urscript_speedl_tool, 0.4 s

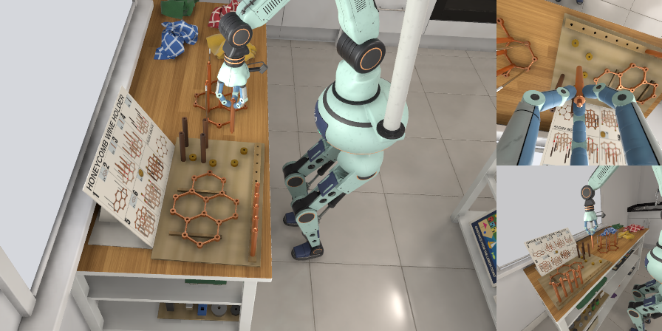R 4 927 1079, 0 100 -1, -27 -1 -96, 10, tips 0 -13 145, 12 7 145, -10 6 145. Base. Camera 1189, 4 75 66, 100 -6 0

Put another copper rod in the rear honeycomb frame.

speedl(in_tool([-0.150, -0.180, -0.065, 0.00, 0.01, 0.13]), a=5)
rq_move(255)
set_thumb([0.000, 0.000, 0.000])
set_index([0.000, 0.000, 0.000])
set_middle([0.000, 0.000, 0.000])
set_base([0.000, 0.000, 0.000])
